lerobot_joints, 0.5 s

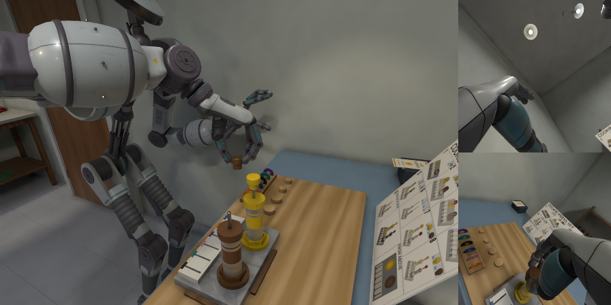R joints 148 64 -116 136 70 -54 50, 583 -158 267, 2 1 -100, 87 49 2, 23, tips 21 35 153, 34 78 155, 9 79 154. L joints -9 14 17 141 12 21 5, 477 313 249, 100 -1 -2, -2 9 -100, 119, tips 21 14 152, 30 -130 154, 6 -130 154. Torso joints 422. Base. Camera 876 -690 543, -47 79 -40, 87 49 -5
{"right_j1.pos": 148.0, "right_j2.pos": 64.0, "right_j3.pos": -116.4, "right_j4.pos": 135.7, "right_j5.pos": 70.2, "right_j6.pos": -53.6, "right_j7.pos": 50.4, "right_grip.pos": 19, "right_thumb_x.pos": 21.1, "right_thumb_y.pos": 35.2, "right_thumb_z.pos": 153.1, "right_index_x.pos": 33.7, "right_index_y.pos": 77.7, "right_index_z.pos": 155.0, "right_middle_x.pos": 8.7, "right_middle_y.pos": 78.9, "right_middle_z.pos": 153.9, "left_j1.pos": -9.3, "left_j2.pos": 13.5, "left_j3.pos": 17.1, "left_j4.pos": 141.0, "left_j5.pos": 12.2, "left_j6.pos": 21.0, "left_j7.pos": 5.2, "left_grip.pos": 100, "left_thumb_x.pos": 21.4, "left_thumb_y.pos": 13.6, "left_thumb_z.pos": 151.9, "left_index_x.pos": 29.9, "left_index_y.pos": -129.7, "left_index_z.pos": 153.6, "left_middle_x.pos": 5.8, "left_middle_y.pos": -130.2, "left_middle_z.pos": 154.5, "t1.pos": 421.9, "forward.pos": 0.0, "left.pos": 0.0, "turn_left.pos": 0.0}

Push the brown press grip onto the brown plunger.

{"right_j1.pos": 144.9, "right_j2.pos": 74.5, "right_j3.pos": -109.9, "right_j4.pos": 121.6, "right_j5.pos": 97.2, "right_j6.pos": -52.9, "right_j7.pos": 2.9, "right_grip.pos": 6, "right_thumb_x.pos": 23.2, "right_thumb_y.pos": 48.8, "right_thumb_z.pos": 150.0, "right_index_x.pos": 32.3, "right_index_y.pos": 69.5, "right_index_z.pos": 152.7, "right_middle_x.pos": 8.2, "right_middle_y.pos": 74.2, "right_middle_z.pos": 152.3, "left_j1.pos": -9.5, "left_j2.pos": 13.4, "left_j3.pos": 16.9, "left_j4.pos": 140.6, "left_j5.pos": 12.1, "left_j6.pos": 21.4, "left_j7.pos": 5.0, "left_grip.pos": 100, "left_thumb_x.pos": 21.4, "left_thumb_y.pos": 13.5, "left_thumb_z.pos": 151.9, "left_index_x.pos": 29.9, "left_index_y.pos": -129.6, "left_index_z.pos": 153.6, "left_middle_x.pos": 5.8, "left_middle_y.pos": -130.1, "left_middle_z.pos": 154.5, "t1.pos": 425.3, "forward.pos": 0.1, "left.pos": -0.1, "turn_left.pos": 0.0}
